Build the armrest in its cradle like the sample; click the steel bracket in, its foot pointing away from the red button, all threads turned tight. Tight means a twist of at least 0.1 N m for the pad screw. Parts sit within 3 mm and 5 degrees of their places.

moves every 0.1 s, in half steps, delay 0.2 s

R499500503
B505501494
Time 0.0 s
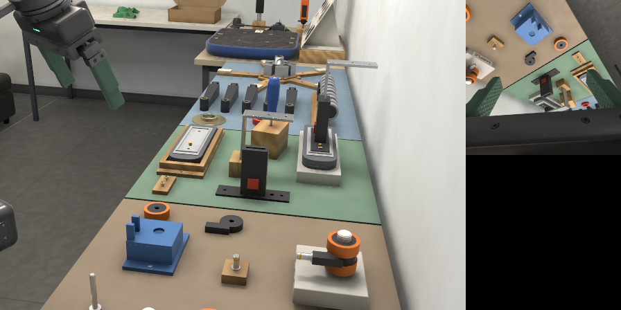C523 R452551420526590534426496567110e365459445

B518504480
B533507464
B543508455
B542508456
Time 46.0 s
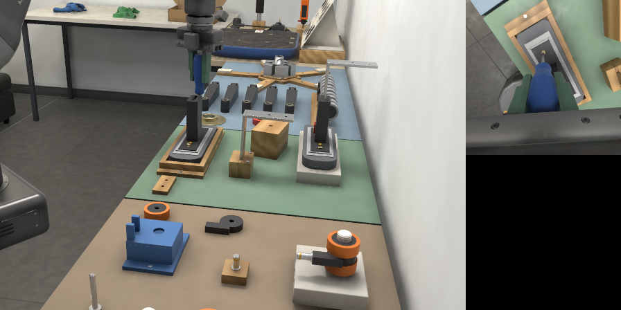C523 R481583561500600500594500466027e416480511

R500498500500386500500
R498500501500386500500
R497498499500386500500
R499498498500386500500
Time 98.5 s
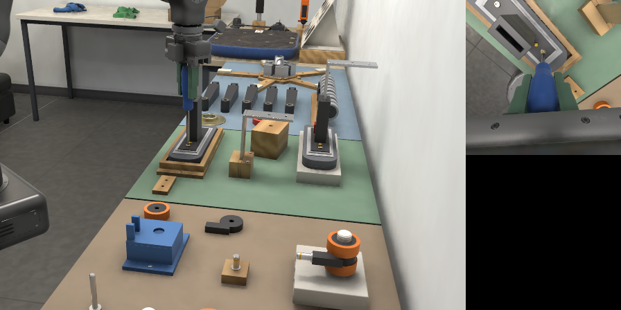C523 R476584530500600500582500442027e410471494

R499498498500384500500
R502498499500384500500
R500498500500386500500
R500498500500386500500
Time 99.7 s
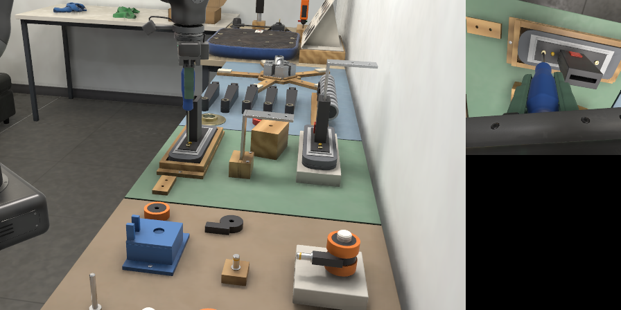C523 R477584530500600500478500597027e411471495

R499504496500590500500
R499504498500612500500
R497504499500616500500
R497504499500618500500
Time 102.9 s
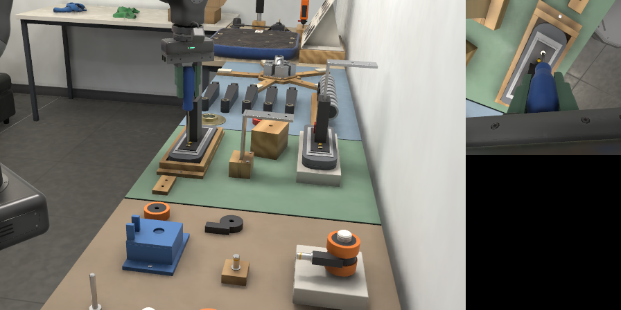C523 R476584530500600500419500441027e410471495

R497498497500386500500
R499498496499386498500
R499498498499386498500
R499498498500386500500
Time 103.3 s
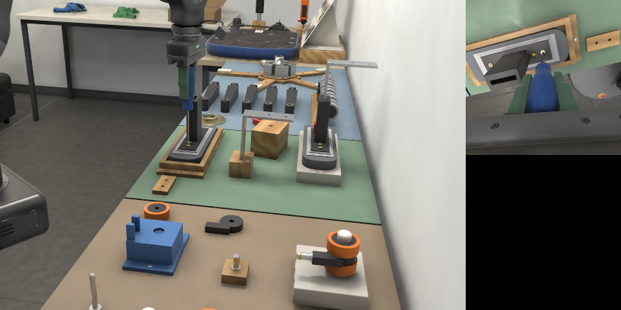C523 R476584530500600500490500401027e410471494

R499498498500386500500
R499498498500386500500
R499498498500386500500
R499498498500386500500
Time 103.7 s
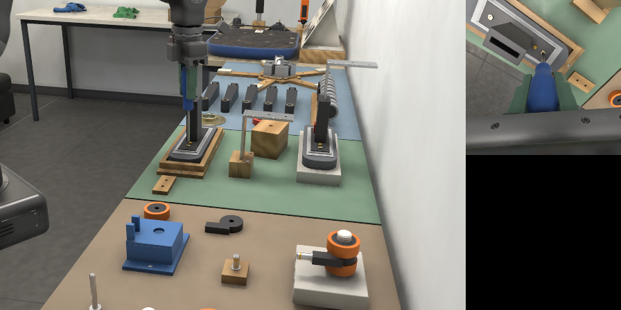C523 R476584530500600500568500427027e410471494

R499498498499386498500
R499498498499384498500
R499498498500384500500
R500498500500386500500
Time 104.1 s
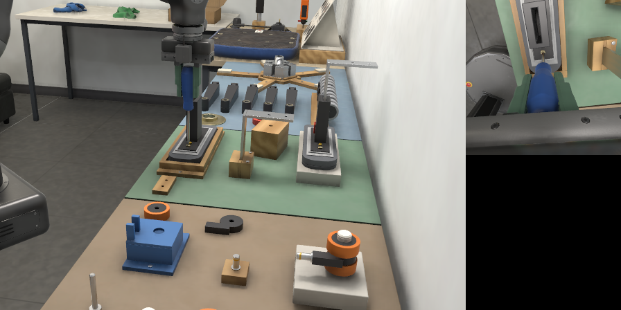C523 R476584530500600500600500503027e410471494

R500498500500386500500
R500498500500386500500
R500498500500386500500
R498500501500386500500
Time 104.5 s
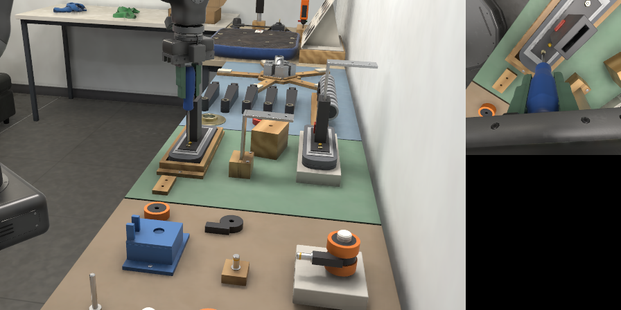C523 R477584530500600500564500577027e411471495

R496500501500386500500
R498500501500392500500
R497506499502432499500
R497512499502484499500
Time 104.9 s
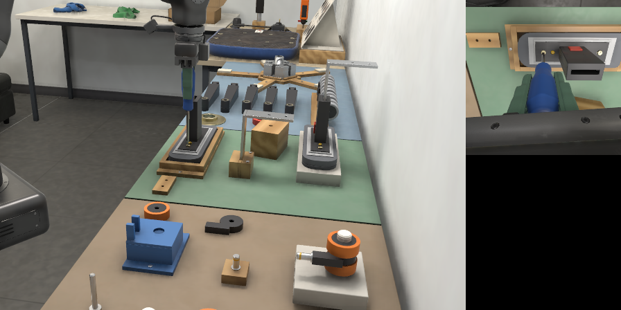C523 R477584530500600500486500599027e411471495

R499508496500544500500
R499504498500590500500
R499504498500612500500
R499504498500616500500
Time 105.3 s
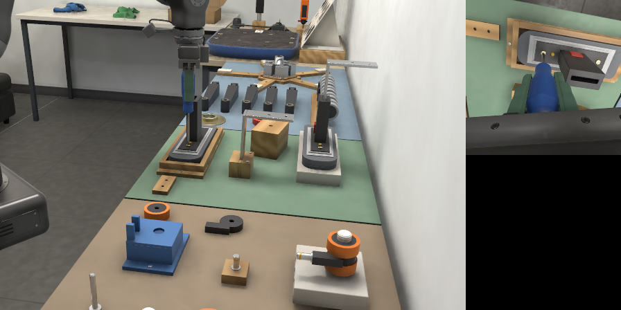C523 R477585530500600500509500600027e411471495

R499504498500618500500
R497504497500618500500
R497504497500618500500
R497504499500618500500
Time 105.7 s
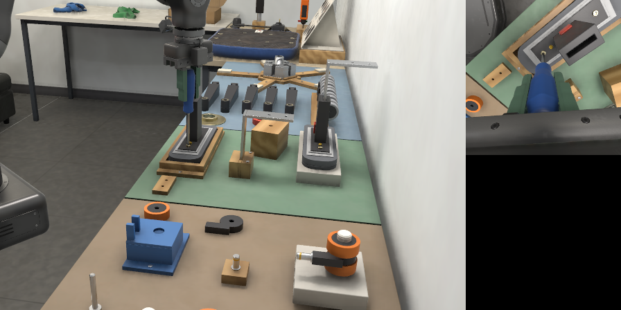C523 R477585530500600500581500559027e411471495

R497504499500618500500
R497504499500618500500
R497504499500618500500
R497504499500618500500
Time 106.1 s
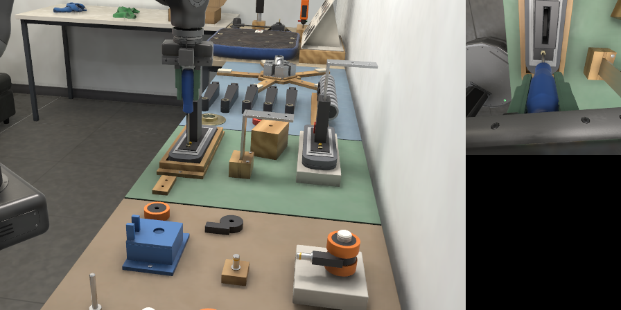C523 R476586530500600500597500477027e411471495

R497504499500616500500
R497504499500616500500
R498504501500618500500
R498504501500618500500
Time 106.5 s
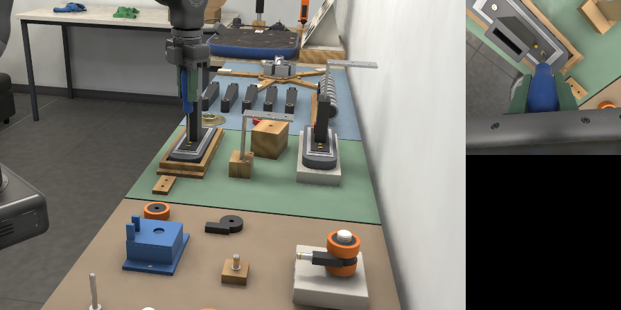C523 R476586530500600501547500412027e411471495

R498504501500618500500
R500504500500618500500
R500504500500618500500
R500504500500618500500
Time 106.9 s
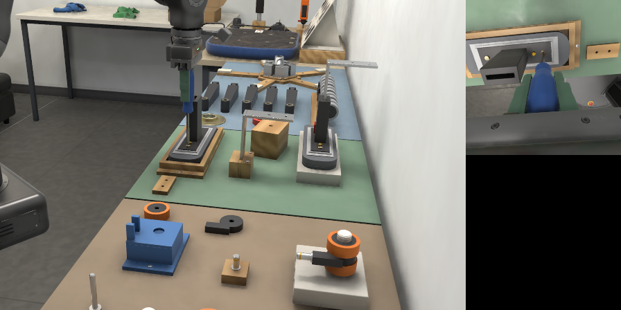C523 R476586530500600500464500407027e411471495

R500504500500618500500
R499504498500610500500
R499504498500570500500
hold
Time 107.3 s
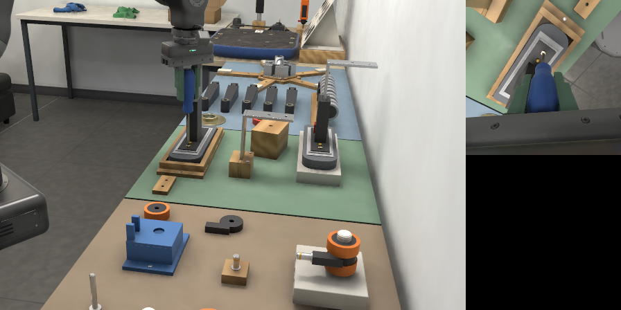C523 R476586531500600500407500464027e411471495

R499504498500506500500
hold
R497502499
R497496499498496501500
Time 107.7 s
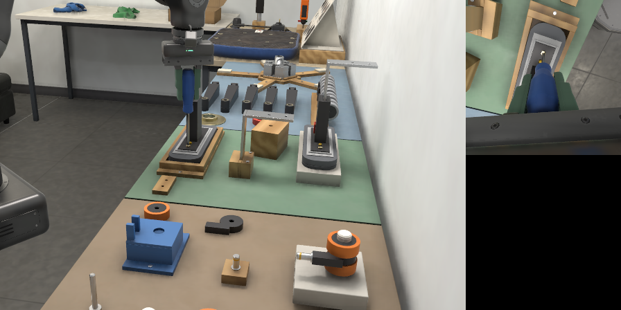C523 R476586531500600501403500475027e411471495

R497488499498486501500
R497488499500448500500
R497492497500408500500
R499498496500390500500
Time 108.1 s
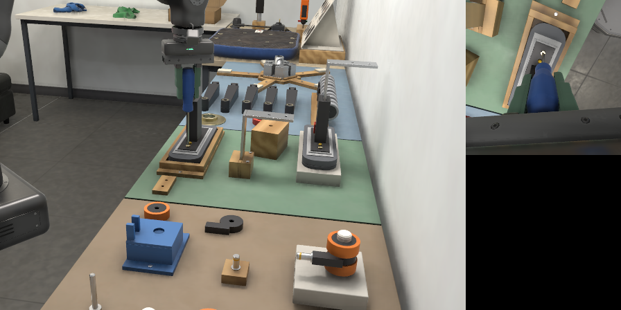C523 R476584531500600500409500459027e410471495

R499498498500386500500
R499498498500386500500
R497498497500386500500
R499498496500386500500
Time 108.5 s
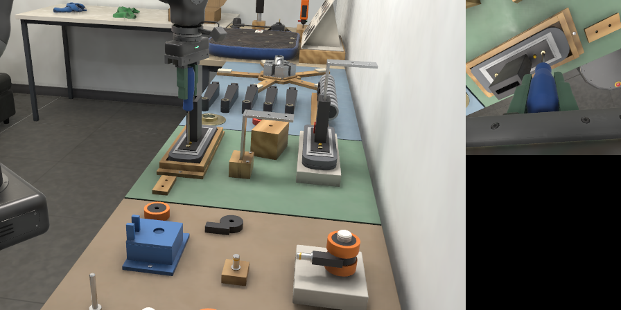C523 R476584530500600500469500405027e410471495

R499498496500386500500
R499498498500386500500
R499498498500386500500
R499498498500386500500
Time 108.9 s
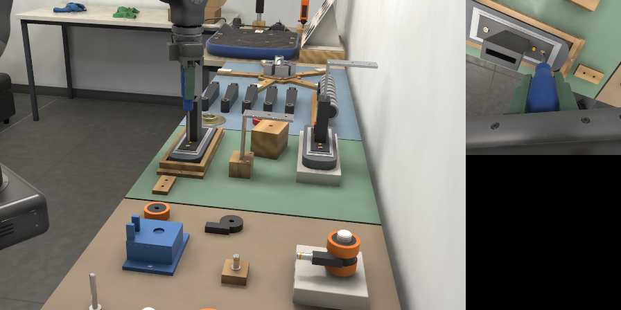C523 R476584530500600500551500414027e410471494

R499498498499386498500
R499498498499386498500
R500498500500384500500
R500498500500384500500
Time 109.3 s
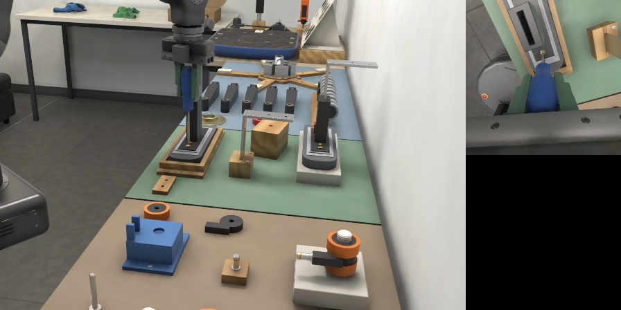C523 R476584530500600500598500481027e410471494

R500500500500386500500
R499498498500386500500
R500498500500386500500
R498498501500386500500
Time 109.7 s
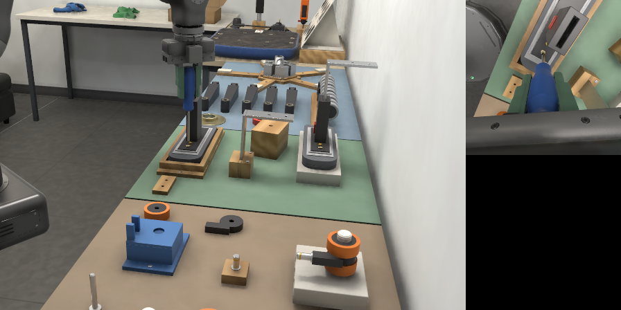C523 R477584530500600500579500562027e411471495

R498498501500386500500
R498498501500386500500
R497500499500394500500
R497506499502432499500
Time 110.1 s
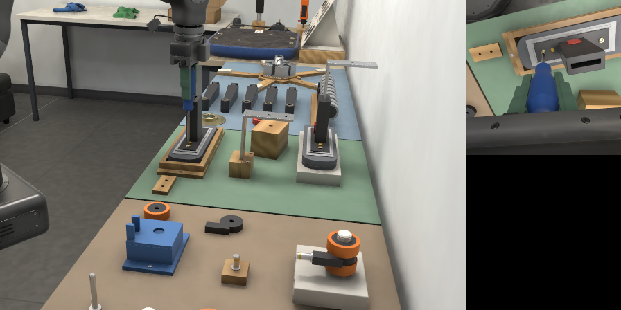C523 R477584530500600500506500600027e411471495

R497512499502482499500
R499510498500544500500
R499504498500590500500
R499504498500612500500
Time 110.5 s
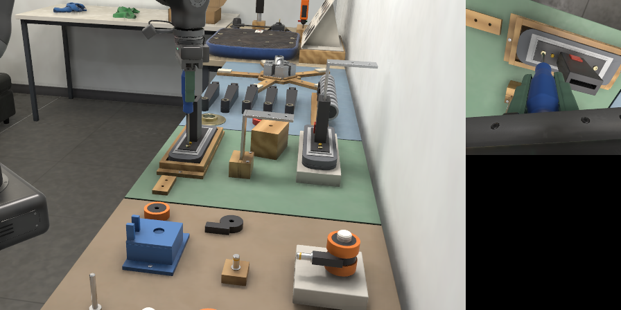C523 R477586530500600500490500599027e411471495

R499504498500616500500
R497504499500618500500
R497504497500618500500
R497504497500618500500
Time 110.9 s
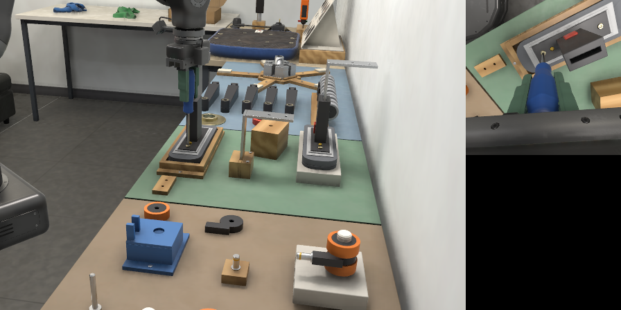C523 R477586530500600500567500575027e411471495

R497504499500618500500
R497504499500618500500
R497504499500618500500
R497504499500618500500
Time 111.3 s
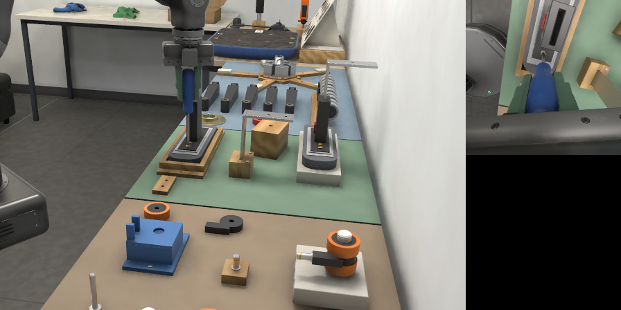C523 R476586530500600500600500499027e411471495

R497504499500616500500
R497504499500616500500
R497504499500618500500
R498504501500618500500
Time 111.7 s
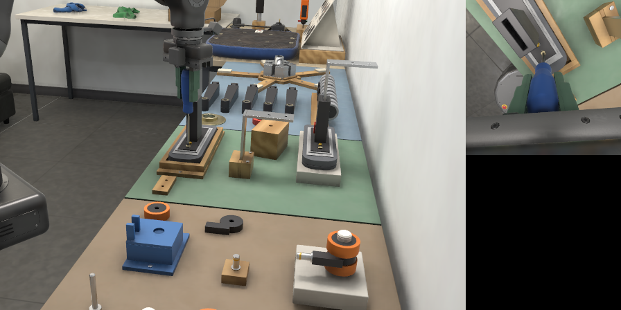C523 R476586530500600500565500424027e411471495

R498504501500618500500
R498504501500618500500
R500504500500618500500
R500504500500618500500
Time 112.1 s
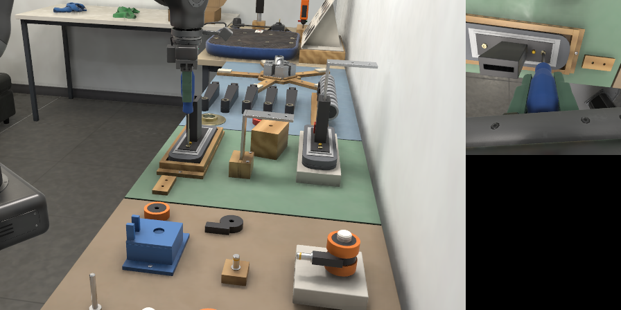C523 R476586530500600500484500401027e411471495

R500504500500618500500
R500504500500618500500
R500504500500610500500
R499504498500570500500
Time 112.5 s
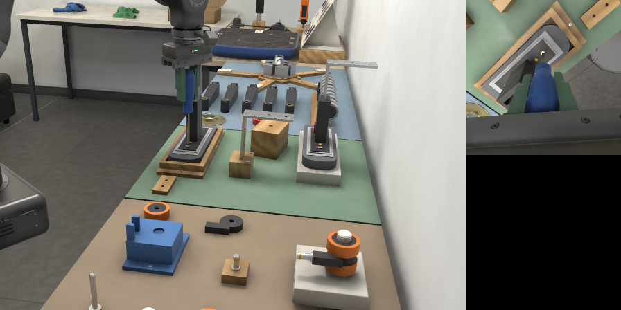C523 R476586531500600500415500447027e411471495

R497504499500530500500
hold
hold
R499502498500492500500
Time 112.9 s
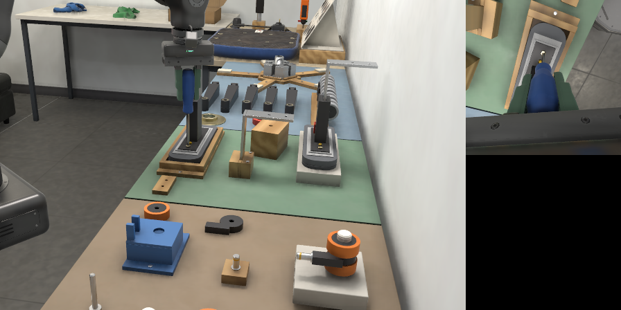C523 R476586531500600500403500474027e411471495

R499494498500482500500
R508458504500482500500
R523420511500486500500
R555426522500488500500
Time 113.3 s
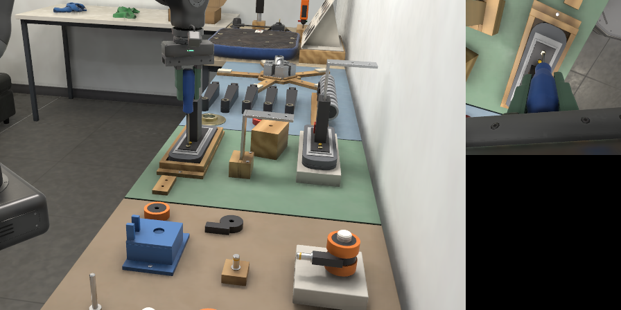C523 R477583531500600500406500465027e410471494

R583458535498486501500
R600480544498484501500
R602484545499482498500
R602484543501484497500
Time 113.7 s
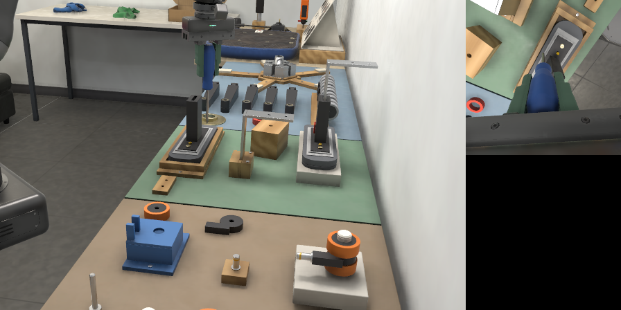C523 R493572538499600499411499455027e418476499

R602484543502484499500
R602484543502484499500
R597490543501484497500
R574516532501486497500
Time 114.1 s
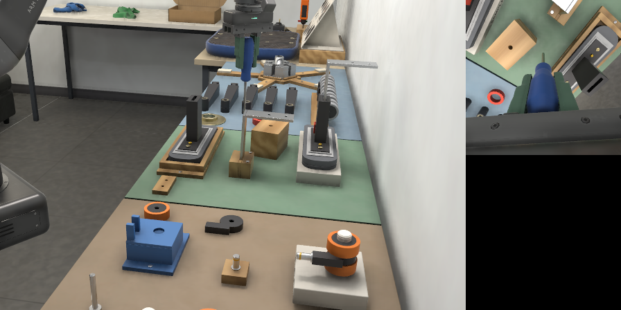C523 R515569547499600500417499444027e434490508

R546540521500488500500
R523536511
R508516504501496497500
R500502500501498497500
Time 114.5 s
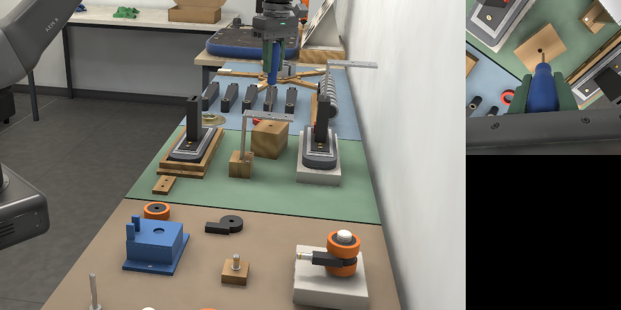C523 R527575553499600500422499438027e444503513

hold
hold
hold
hold
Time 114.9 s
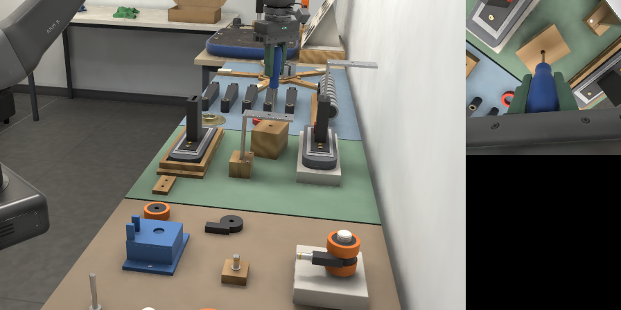C523 R528575553500600500422500437027e444503513

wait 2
R496506501
R496518501
R496528501
R498534501
R498540501
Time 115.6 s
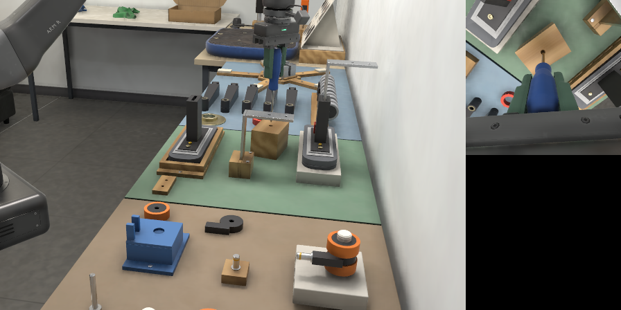C523 R527578553500600500422500437027e445504514

R497544499
R497546499
R497544499
R497534499
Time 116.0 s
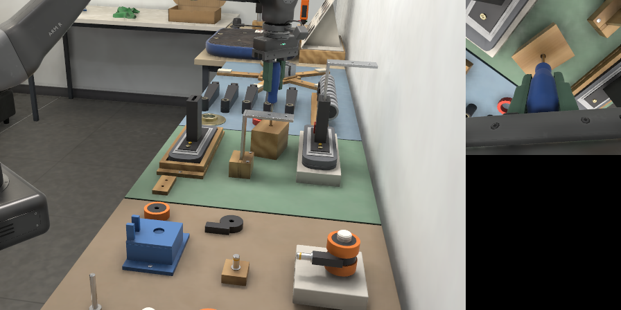C523 R527587553500600500422500437027e446506515

R497520499
hold
R497500499
hold
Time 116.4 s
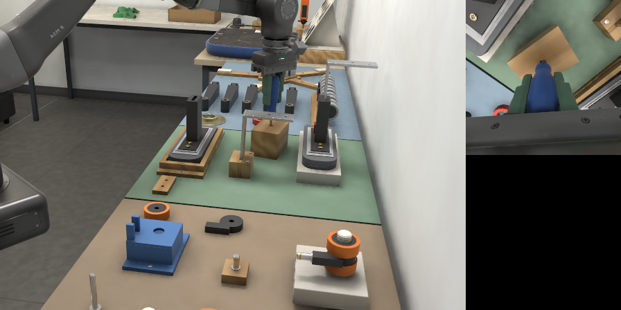C523 R527594553500600500422500437027e447508515

R498498501501500502500
hold
hold
R497498499500500500535
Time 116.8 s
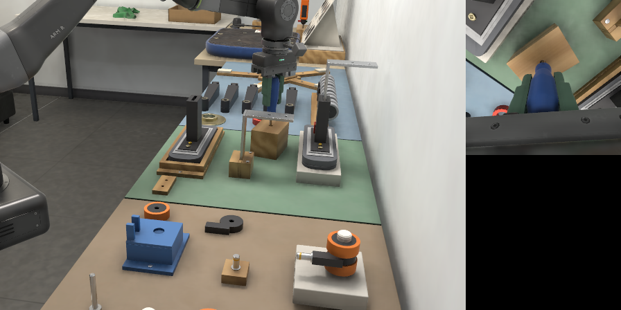C523 R527594553499600500422500437027e447508515

hold
hold
hold
hold
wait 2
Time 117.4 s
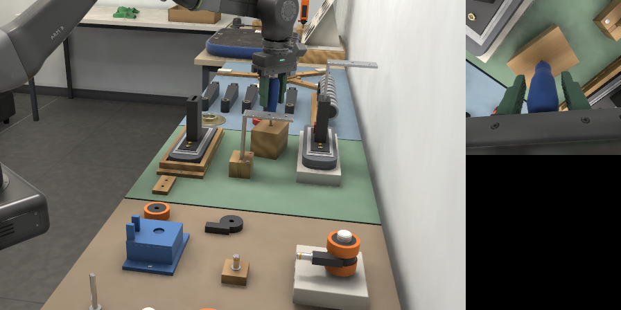C523 R527594553499600500422500437061e447508515

hold
R497456499500500500513
R497414499501498497500
R495394493500494496500
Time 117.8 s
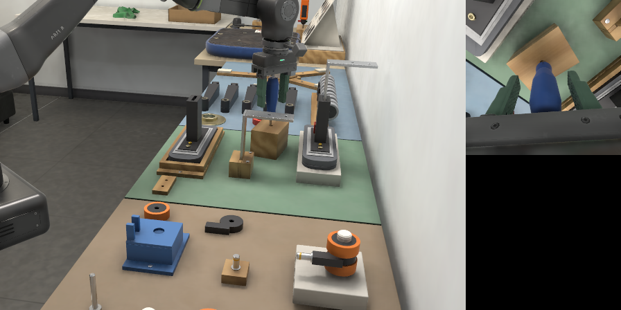C523 R527594553499600500422499437062e447507515

R487408483497486493500
R470440460496472484500
R452474435494460479500
R443502421492456478500
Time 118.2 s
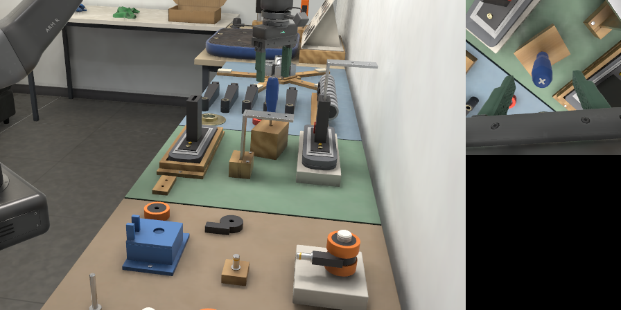C523 R526574551504600500428503431075e439495510

R443520421490456478500
R444532425486456480500
R446536424483456478500
R447536428483458478500
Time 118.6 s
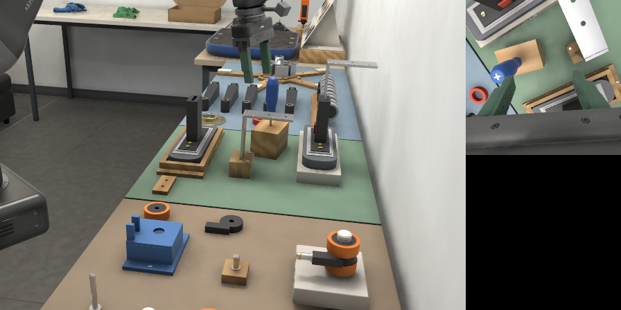C523 R514575534521598498455508411075e424479499

R452532435485464482500
R468522459489476489500
R484510480494490496500
R493502494497498499500
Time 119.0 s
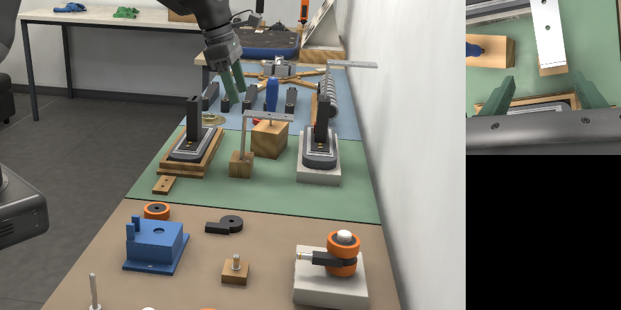C523 R504583520536593495483501402075e416473493

hold
R497500499500500500500
hold
R501504497
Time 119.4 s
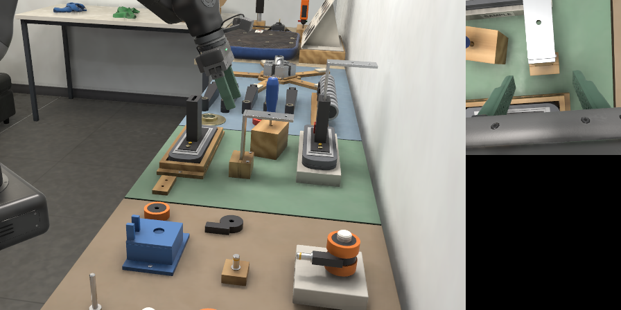C523 R503584519537593495485500401075e415472493

R514530497501500502500
R526560497
R533578496501500502500
R529576498
